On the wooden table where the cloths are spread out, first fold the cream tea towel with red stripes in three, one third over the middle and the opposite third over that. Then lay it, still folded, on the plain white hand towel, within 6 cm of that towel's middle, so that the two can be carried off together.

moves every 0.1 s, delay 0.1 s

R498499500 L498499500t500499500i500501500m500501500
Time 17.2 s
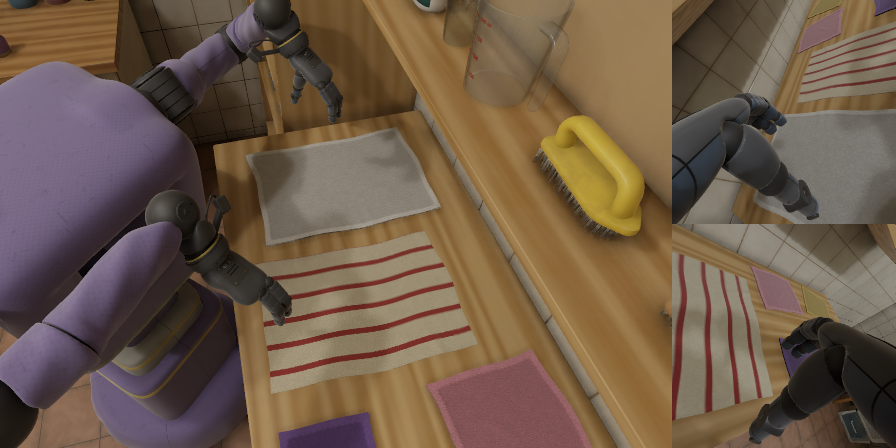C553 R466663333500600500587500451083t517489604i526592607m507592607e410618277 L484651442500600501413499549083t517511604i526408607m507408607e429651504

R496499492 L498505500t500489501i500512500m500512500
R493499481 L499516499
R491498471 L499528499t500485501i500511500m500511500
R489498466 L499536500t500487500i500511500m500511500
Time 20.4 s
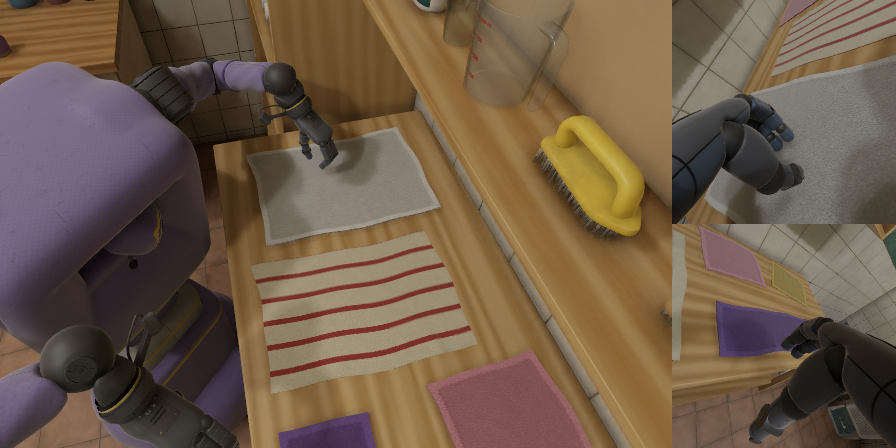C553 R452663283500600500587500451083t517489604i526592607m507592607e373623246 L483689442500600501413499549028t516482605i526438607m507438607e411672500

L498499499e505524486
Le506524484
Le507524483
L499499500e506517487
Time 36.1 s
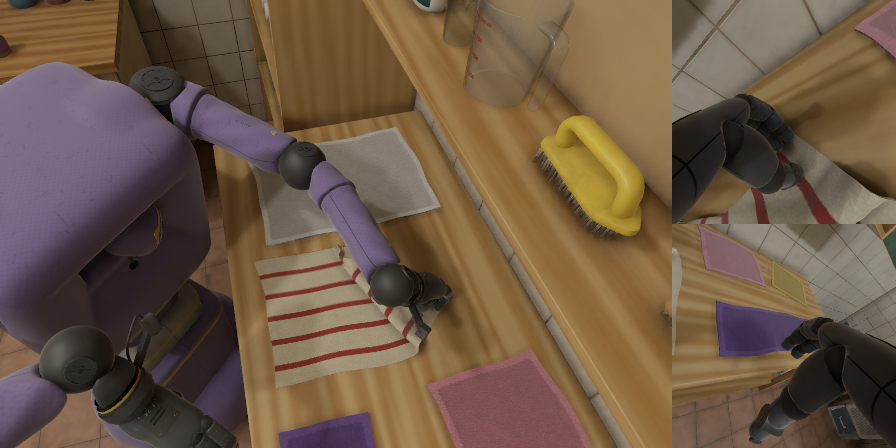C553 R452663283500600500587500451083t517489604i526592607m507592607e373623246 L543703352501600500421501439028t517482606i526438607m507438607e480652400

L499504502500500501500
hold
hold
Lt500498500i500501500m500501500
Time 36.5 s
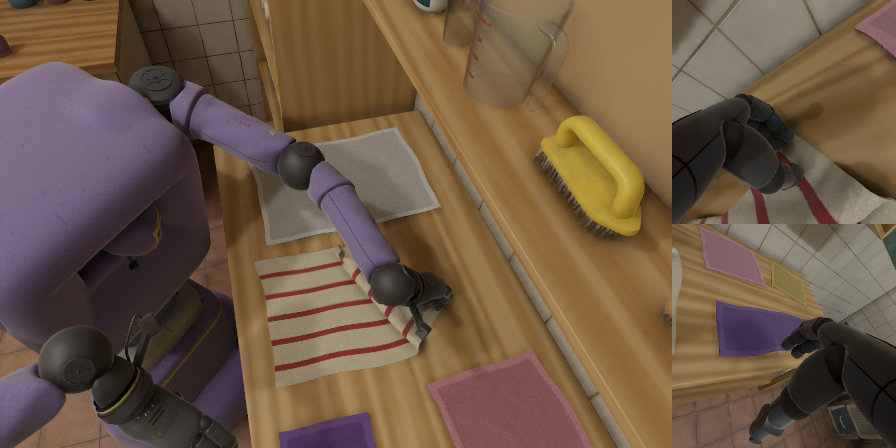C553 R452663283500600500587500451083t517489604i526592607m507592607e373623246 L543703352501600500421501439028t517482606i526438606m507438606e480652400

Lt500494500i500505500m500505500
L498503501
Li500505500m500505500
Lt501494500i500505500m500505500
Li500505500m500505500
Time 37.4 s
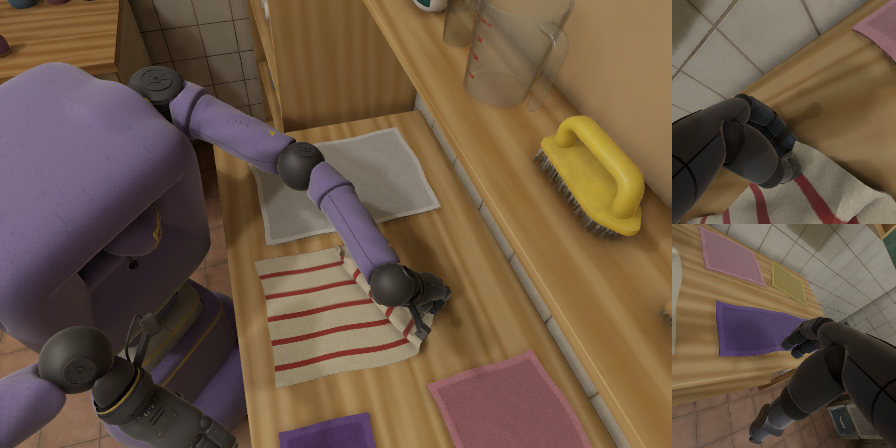C553 R452663283500600500587500451083t517489604i526592607m507592607e373624246 L543703351500600500421500439010t516476606i526450606m507450606e480652400

Li500505500m500505500
Lt500495500i500504500m500504500
Lt500495500i500504500m500504500
Lt500494500i500504500m500504500
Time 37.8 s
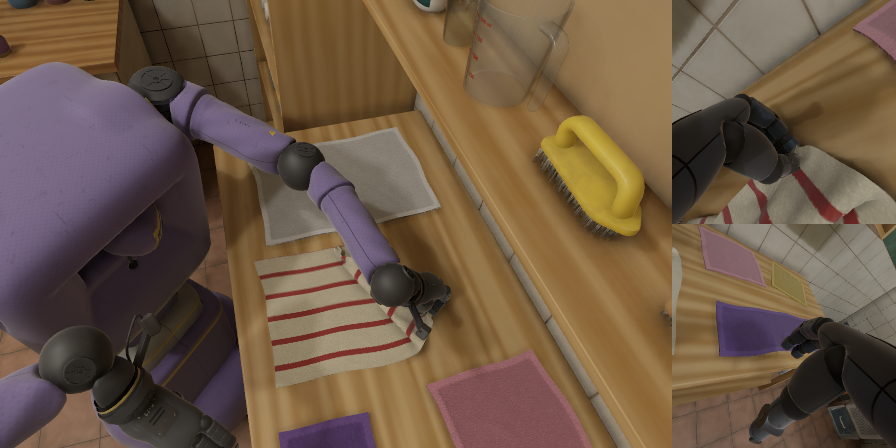C553 R452663283500600500587500451083t517489604i526592607m507592607e373623246 L543703351501600500421500439000t517470606i526455606m507455606e480652400

Lt500493499i500504500m500504500
Lt500494499i500501500m500501500
Lt502480493i500511494m500506497
Lt504467483i500519487m500512493
L499503503t506460475i500525481m500515491
Lt506461476i500525482
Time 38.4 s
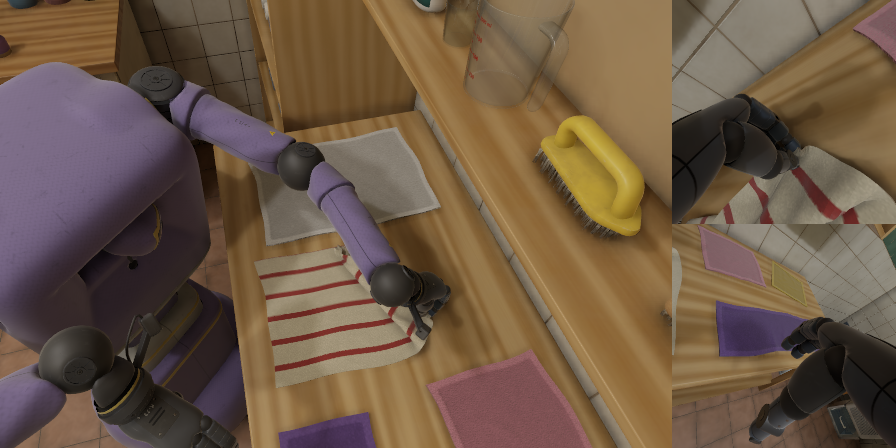C553 R452663283500600500587500451083t517489604i526592607m507592607e373623246 L543703351501600500421501439000t517468606i526457606m507457607e480652400

hold
Li500524482
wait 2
L499497501500500500500
L496489500
L492480498501500500500
L485472494501501500500
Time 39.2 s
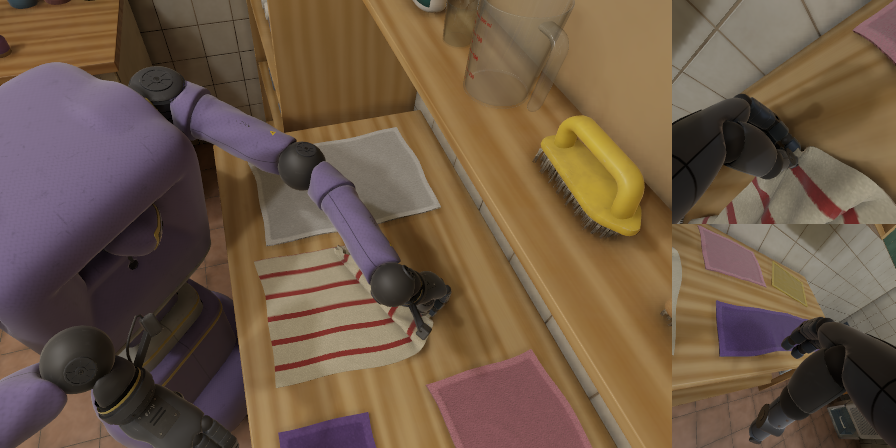C553 R452663283500600500587500451083t517489604i526592607m507592607e373624246 L543702351501600500421501439000t517467606i526458606m507457606e480651400

L479468487
L473472482500501500500
L468479477500501500500
L465490476500502500500
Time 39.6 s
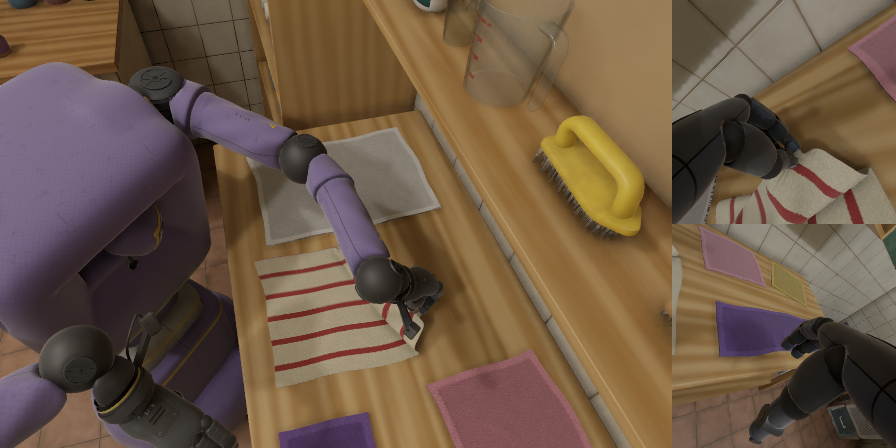C553 R452663283500600500587500451083t517489604i526592607m507592607e373623246 L535690346501600501420501440000t517467606i526458606m507457606e480646400

L464498476e491500483
L465508477500501500500e489504481
L468516479500501500500e488509481
L475523484
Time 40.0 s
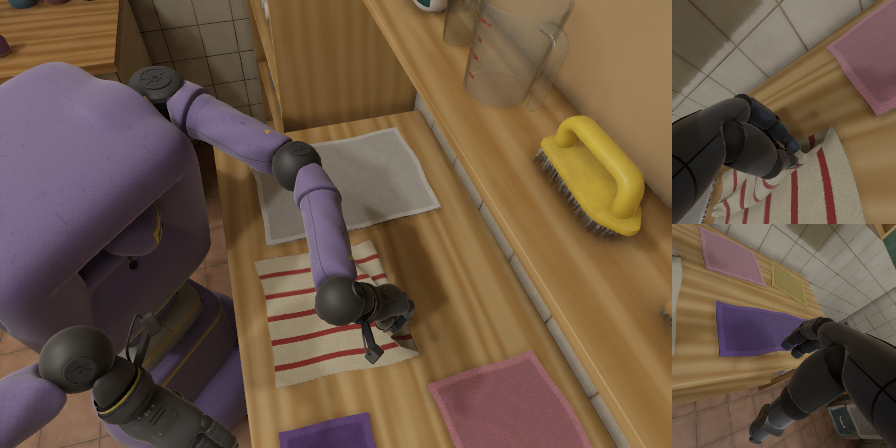C553 R452663283500600500587500451083t517489604i526592607m507592607e373623246 L521689335501600501419502442000t517467606i526458606m507457606e477647393

L484524489500501500500t506462477
L491522494500501500500
L494518498500501500500t505463478i500524483m500514492
L497510500500501500500t503473486i500515489m500507495
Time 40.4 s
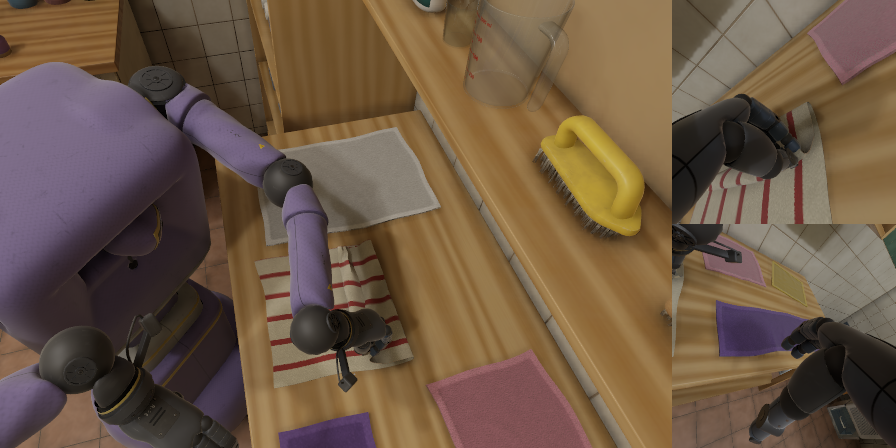C553 R452663283500600500587500451083t517489604i526592607m507592607e373623246 L513699329501600501418502443000t517467606i526458606m507457606e474652389

Lt501495497i500497498m500493500
Lt500512500i500484500m500484500
Lt500515500i500483500m500484500
Lt500515500i500486500m500486500
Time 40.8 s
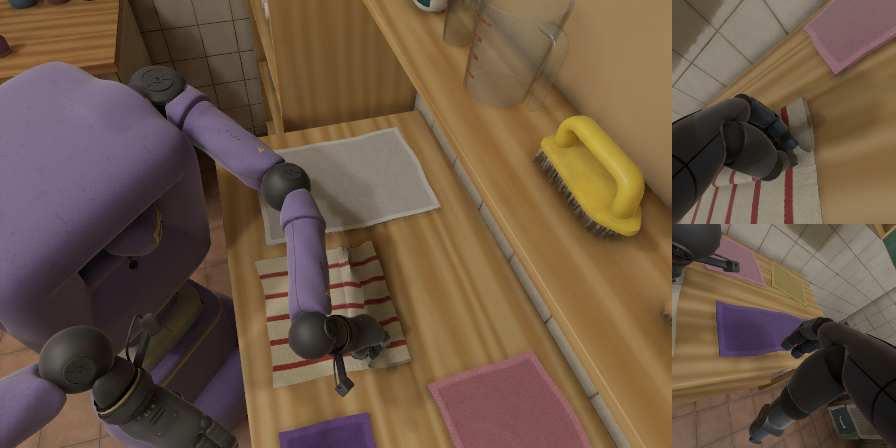C553 R452663283500600500587500451083t517489604i526592607m507592607e373623246 L512702328501600501418502443000t517467605i526452606m507452606e473654388

Lt500507500i500494500m500495500
Lt500502500i500499500
hold
Lt500499500
hold
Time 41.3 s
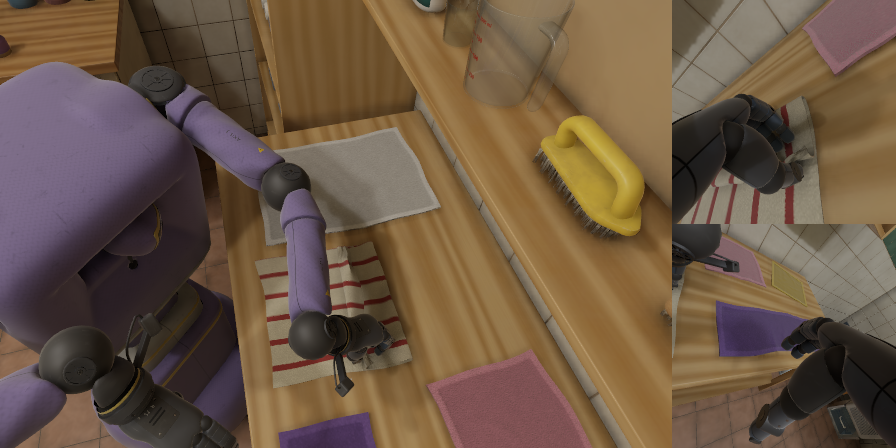C553 R452663283500600500587500451083t517489604i526592607m507592607e373623246 L512702328501600501418502444024t517480605i526440606m507440606e473654388

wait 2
L499486502
L499474504
L500475515498505503500
L501485529498509505500e524491539
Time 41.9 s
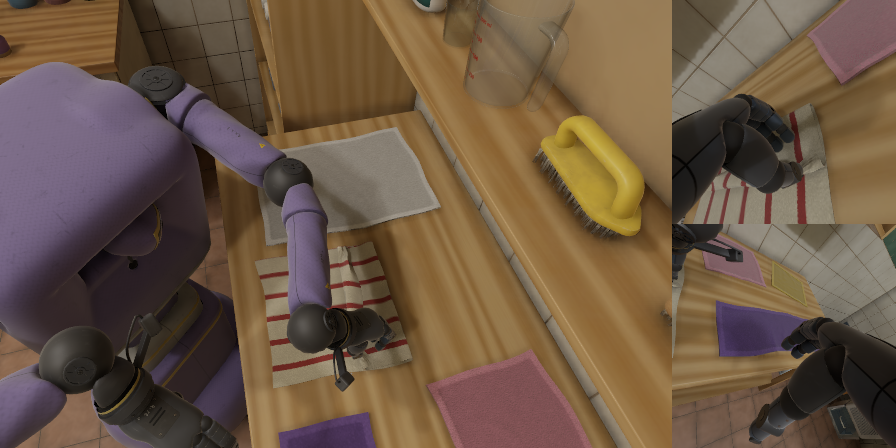C553 R452663283500600500587500451083t517489604i526592607m507592607e373623246 L512696329501600501417501444024t517480605i526440606m507440606e474651389

L502493540497512507500e526492552
L502498544496514508500e522496557
L501501545496515509500
L500502543497515509500
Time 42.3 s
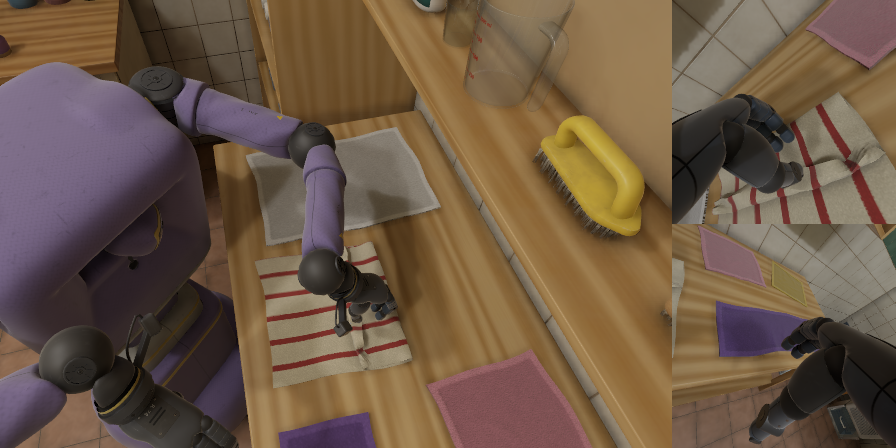C553 R452663283500600500587500451083t517489604i526592607m507592607e373623246 L513694346490599496408490461024t517480605i526440606m507440606e484649411

L499505533498511507500
L498509521498507504500
L495515509
L492518502500501501500
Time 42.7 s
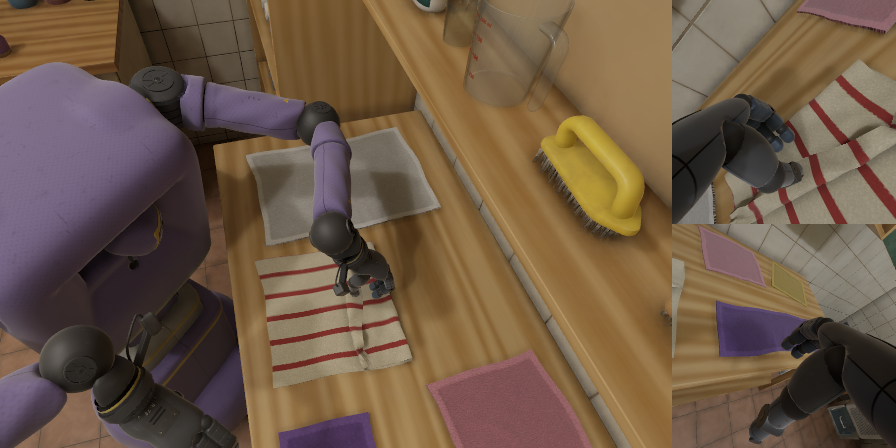C553 R452663283500600500587500451083t517489604i526592607m507592607e373624246 L512697358481598495405481475024t517480605i526440606m507440606e486651429

L486513497
L482504496
L479499496
L478499496
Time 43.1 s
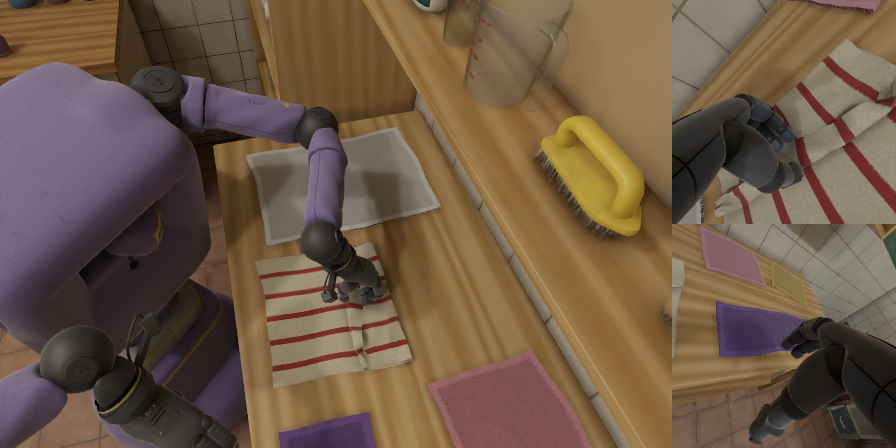C553 R452663283500600500587500451083t517489604i526592607m507592607e373624246 L506702357481598495405480476024t517480605i526440606m507440606e485654429

L478499495
L478499495
L478499495e499500492
L479498496e500498492
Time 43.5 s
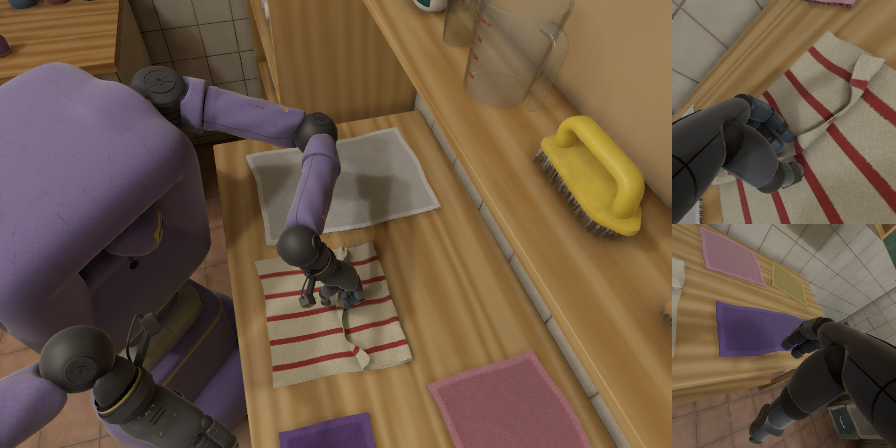C553 R452663283500600500587500451083t517489604i526592607m507592607e373624246 L497702354481598495405480476024t517480605i526440606m507440606e485656427

L481493496e501493492
L484489497e502487492
L488482498e503480494
L492479499e503478495
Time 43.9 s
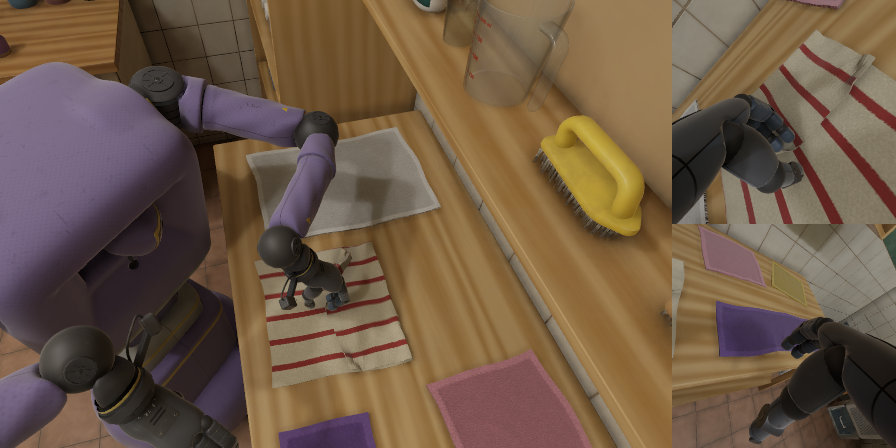C553 R452663283500600500587500451083t517489604i526592607m507592607e373623246 L489699352481598495405480476024t517480605i526440606m507440606e485653424

L496485500e502486497
hold
L499499501
hold
hold
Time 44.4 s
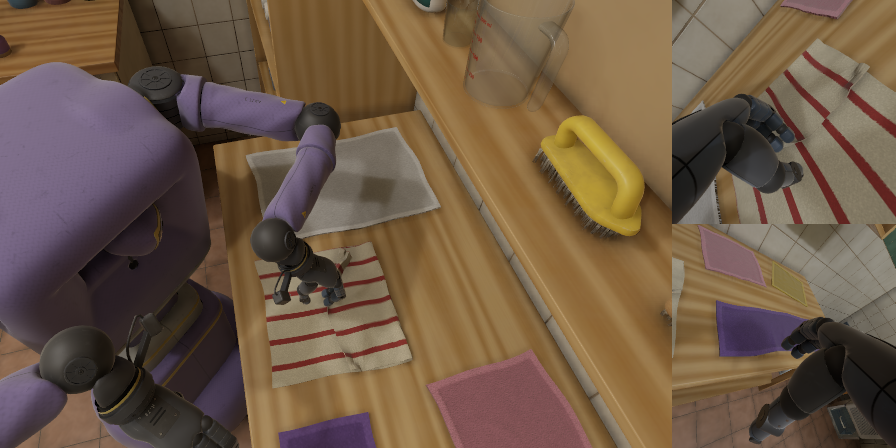C553 R452663283500600500587500451083t517489604i526592607m507592607e373624246 L488694352481598495405480476024t517480605i526440606m507440606e486647423

hold
hold
L500499500
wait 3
L507498513500501500500
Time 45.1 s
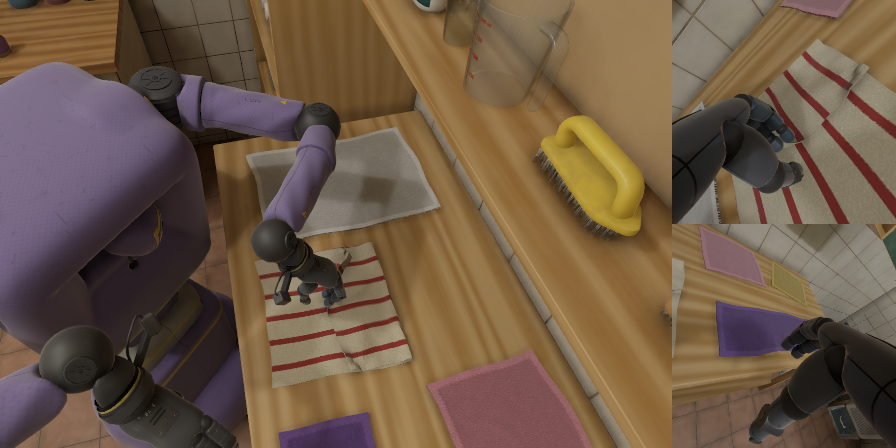C553 R452663283500600500587500451083t517489604i526592607m507592607e373623246 L488694352481598495405480476024t517480605i526440606m507440606e486647423

L516497526500503500500
L524497537499504501500
L527497543499505501500
L529497546500506501500e495493550
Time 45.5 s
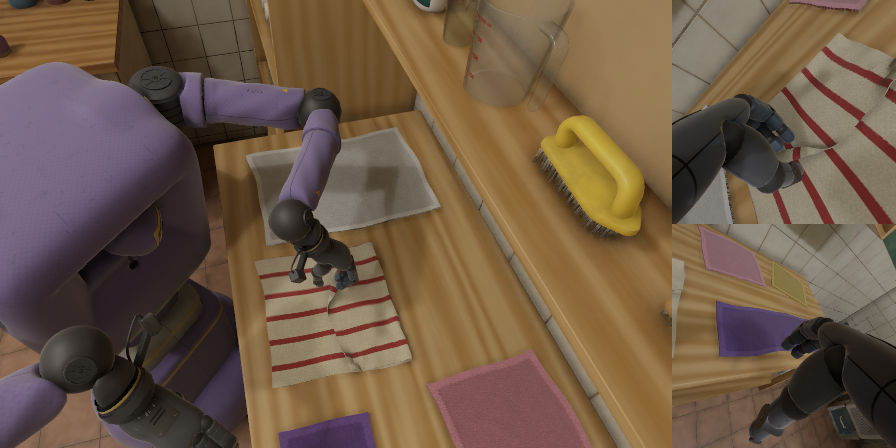C553 R452663283500600500587500451083t517489604i526592607m507592607e373623246 L495694364480598495404479480024t517480605i526440606m507440606e486646434

L528498545500505501500e492492546
L522501535500504501500
L513507524500503501500
L504515512
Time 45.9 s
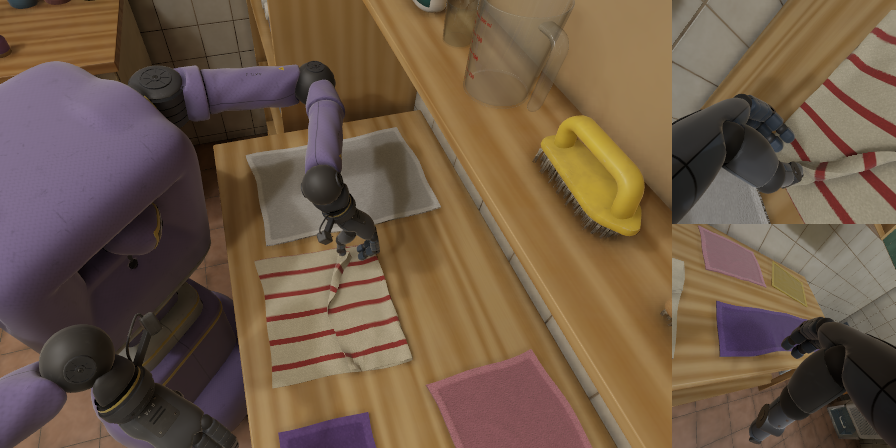C553 R452663283500600500587500451083t517489604i526592607m507592607e373623246 L506694380478597497403478487024t517480605i526440606m507440606e483644454

L496520504
L487515500
L481507499
L477501499
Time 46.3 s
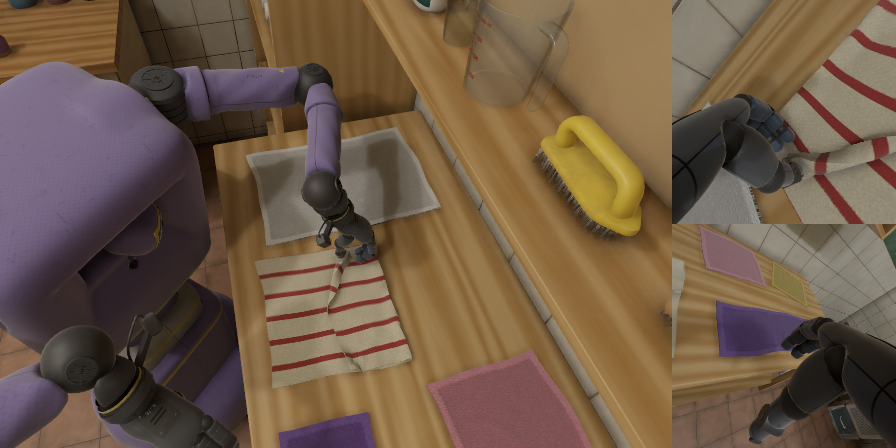C553 R452663283500600500587500451083t517489604i526592607m507592607e373623246 L503701382477597497403477488024t517480605i526440606m507440606e481647457

L476499499
L476499499
L476499499
L476499499
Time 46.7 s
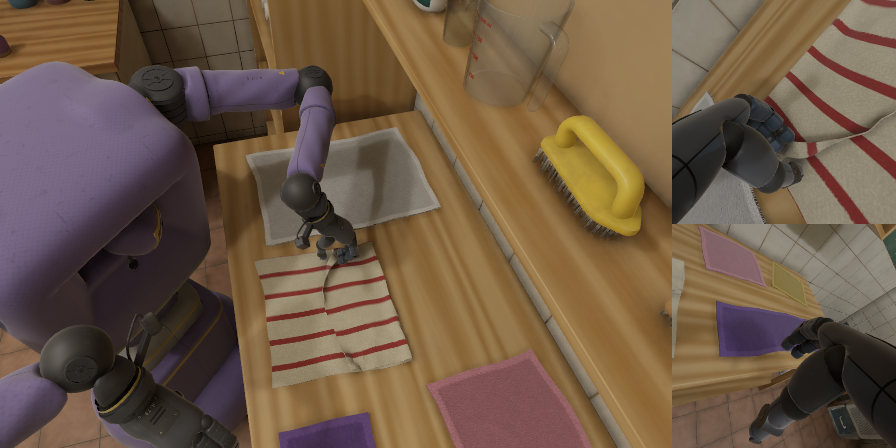C553 R452663283500600500587500451083t517489604i526592607m507592607e373623246 L493702382478597497403478488024t517480605i526440606m507440606e481648456

L476499499e502500495
L476499500e502499494
L477497500
L478494500
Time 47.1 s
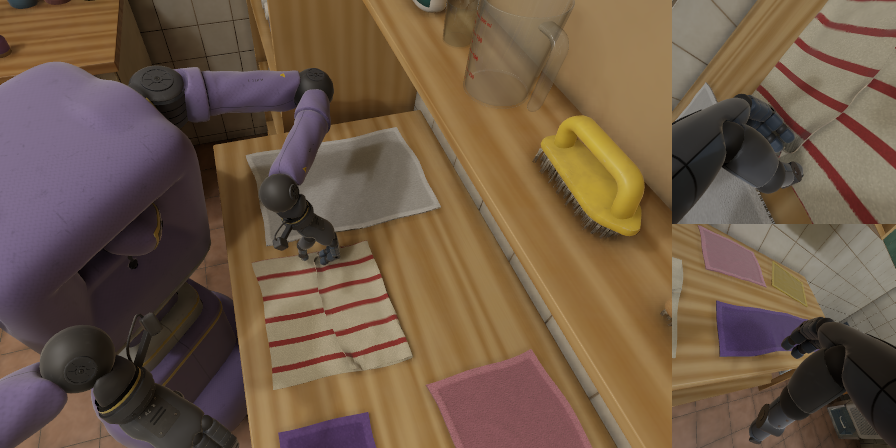C553 R452663283500600500587500451083t517489604i526592607m507592607e373623246 L483701381478597497403478488024t517480605i526440606m507440606e482648455

L481490499
L486483499
L491478500
L495484501
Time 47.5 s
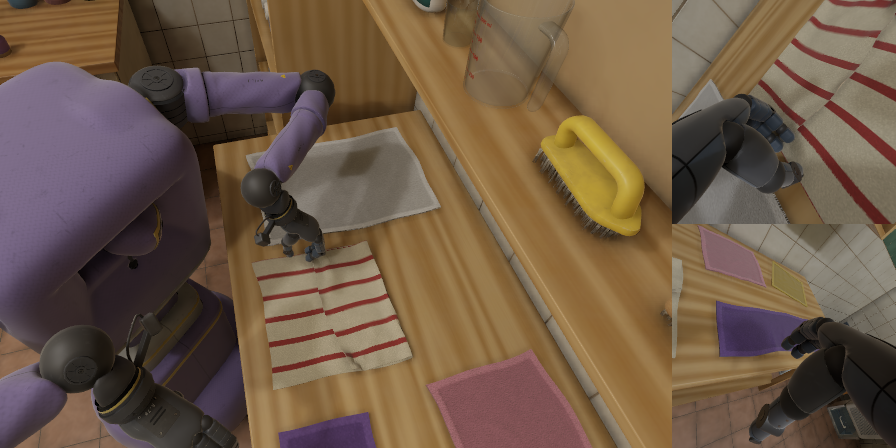C553 R452663283500600500587500451083t517489604i526592607m507592607e373623246 L477696381478597497403478488024t517480605i526440606m507440606e483648452

hold
hold
hold
L499498488500499499500t500502500i500498500m500498500
L498497474501499497500e508494466
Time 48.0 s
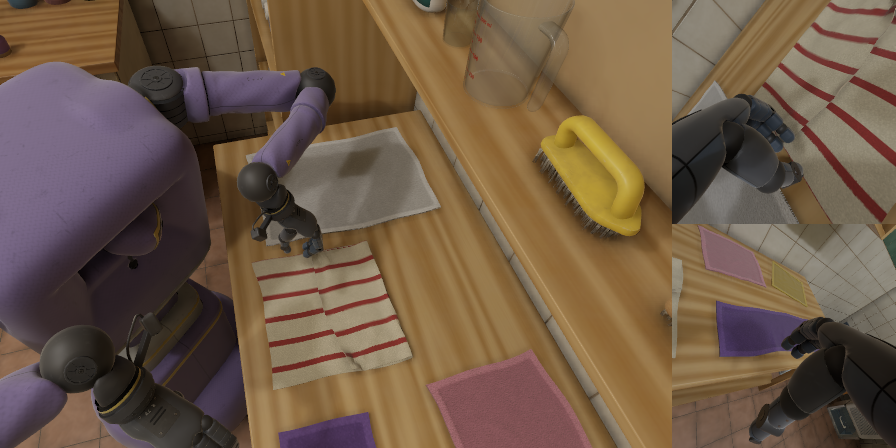C553 R452663283500600500587500451083t517489604i526592607m507592607e373623246 L476694381478597497403477488024t517480605i526440606m507440606e483647452

L497496461501498496500e510482451
L497495455501497495500e507473443
L497495452501497494500e502474441
L497495451501498494500e496475441
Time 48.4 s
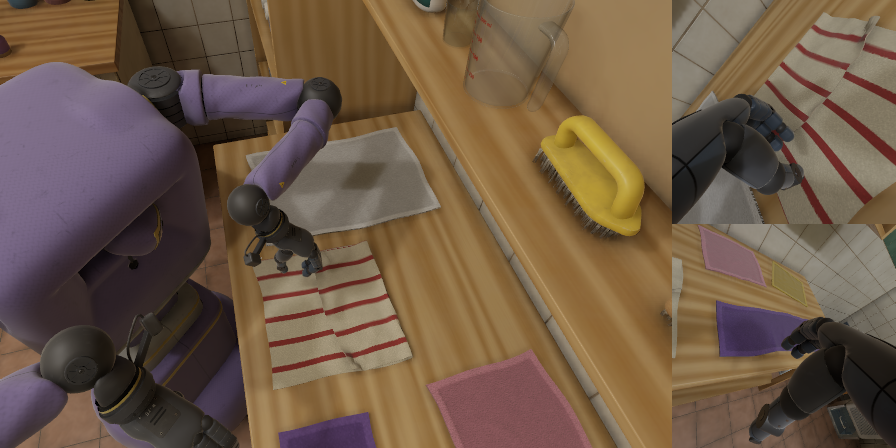C553 R452663283500600500587500451083t517489604i526592607m507592607e373624246 L476693366483598498403482484028t517481605i526438606m507438606e487640434

L497495451500498494500e492484445
L497494451500497494500e488498447
L497495452501497495500
L496496452501497495500
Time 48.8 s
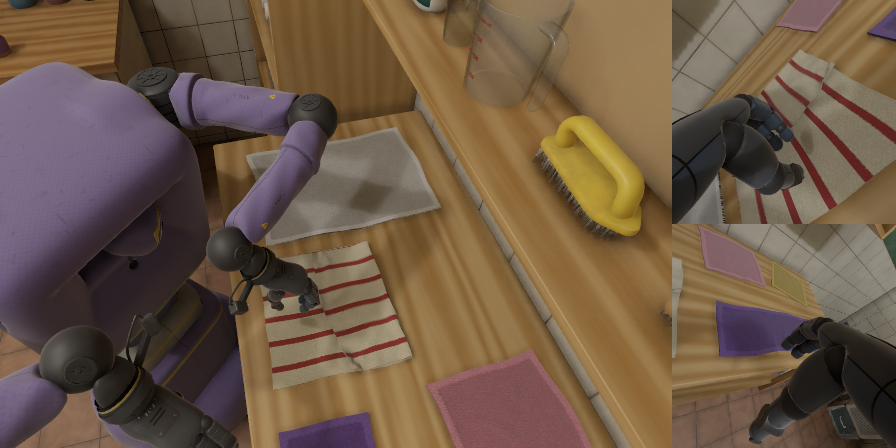C553 R452663283500600500587500451083t517489604i526592607m507592607e373623246 L476691344491600499402491480028t517482605i526438606m507438606e484634409

L497495453500498494500
L497495456500498495500
L498496466500498496500
L498497476500499497500
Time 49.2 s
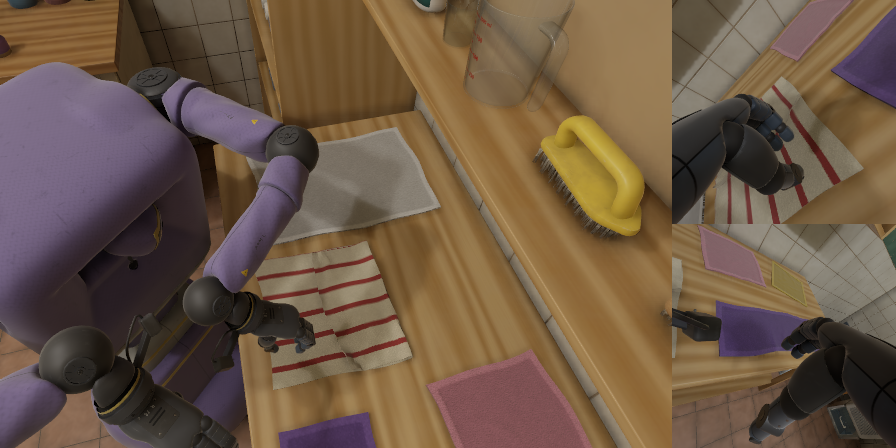C553 R452663283500600500587500451083t517489604i526592607m507592607e373623246 L476690324498600501403499477028t517482605i526438606m507438606e476635389

L499498488
L499499497499500499500
L500499501
hold
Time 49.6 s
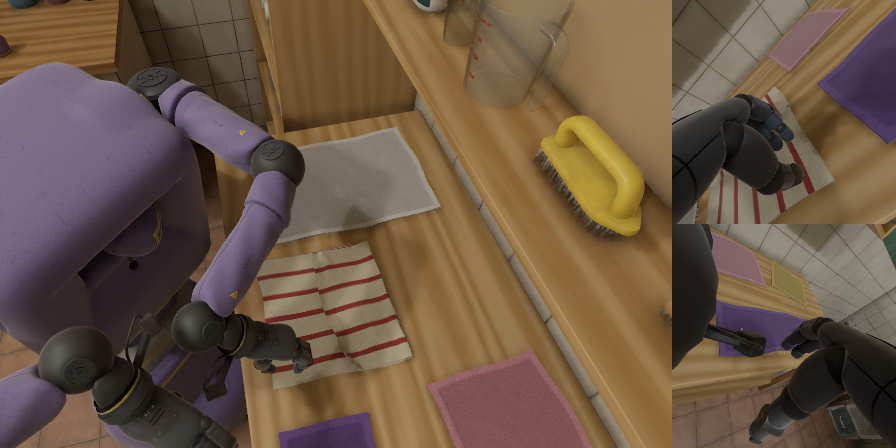C553 R452663283500600500587500451083t517489604i526592607m507592607e373623246 L476690317501600501403501476028t517482605i526438606m507438606e472635383

L500500502
L498508502
L496517501
L495521501
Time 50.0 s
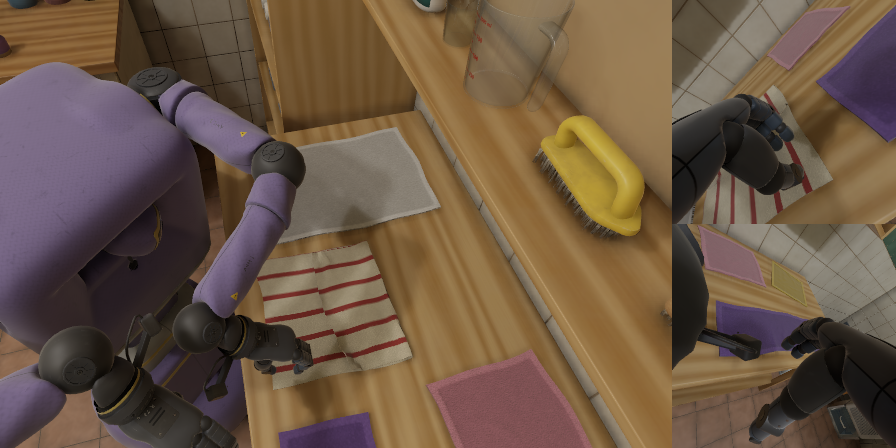C553 R452663283500600500587500451083t517489604i526592607m507592607e373623246 L475692317501600500403502475028t517482605i526438606m507438606e472636383

L495521501
L497518501
L499515501500499500500
L500509501
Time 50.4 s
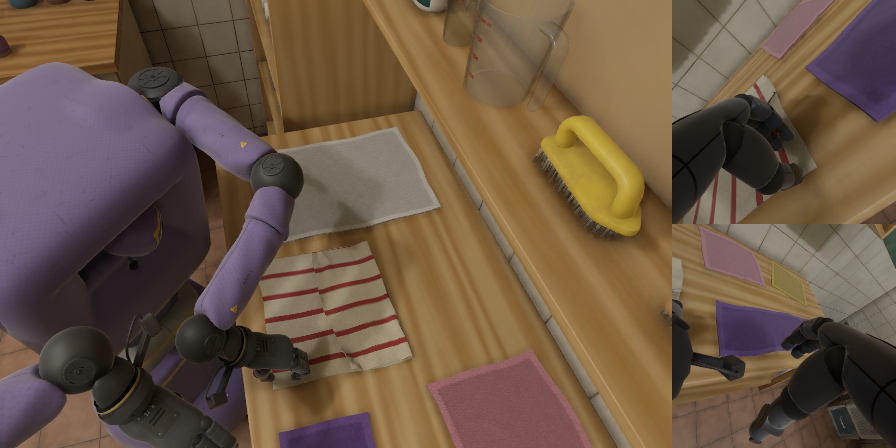C553 R452663283500600500587500451083t517489604i526592607m507592607e373623246 L474701317501600501403502475028t517482605i526438606m507438606e471642382

L499505501
L499503501
L499504502
L500503502
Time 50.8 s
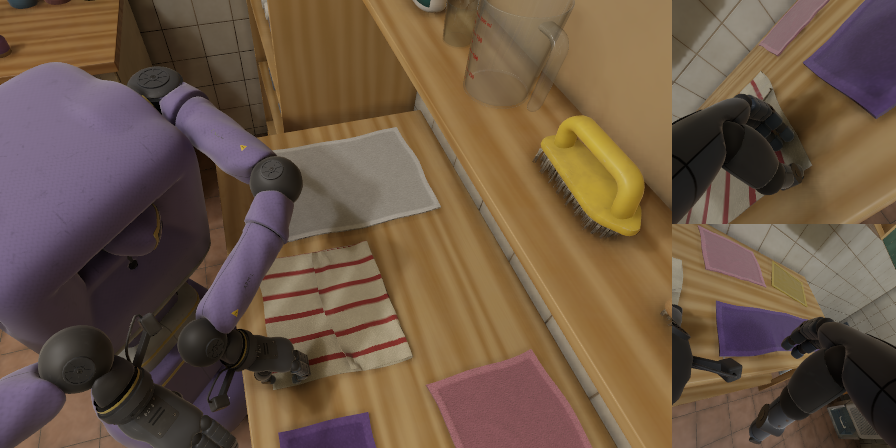C553 R452663283500600500587500451083t517489604i526592607m507592607e373623246 L474703317502600500403502475028t516481605i526438606m507438606e470643382

hold
hold
Lt501500501i500500501
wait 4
L499502502500500500500t501495500i500505500m500505500
Lt500495500
